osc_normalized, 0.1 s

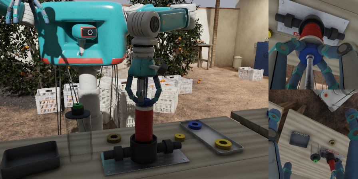R 351 -115 426, -1 0 -100, 0 100 0, 126, tips 0 -73 123, 72 0 123, 0 72 123, -72 0 123. L 549 310 194, -2 -1 -100, 99 -17 -1, 28, tips 0 18 120, 26 0 123, 0 -23 122, -16 0 120. Base. Camera 1149 318 386, -97 -5 -26, -5 100 0

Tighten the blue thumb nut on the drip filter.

[0.002, 0.000, -0.001, 0.000, 0.000, 0.000, -1.00, 0.000, 0.000, 0.000, 0.000, 0.000, 0.000, 0.000, 0.000, 0.000, 0.000, 0.000, 0.000, 0.004, 0.001, 0.001, -0.001, -0.003, -0.036, 0.80, 0.000, 0.000, 0.000, 0.002, -0.006, -0.001, 0.006, 0.001, 0.003, -0.005, -0.003, 0.010, 0.000, 0.000, 0.000]
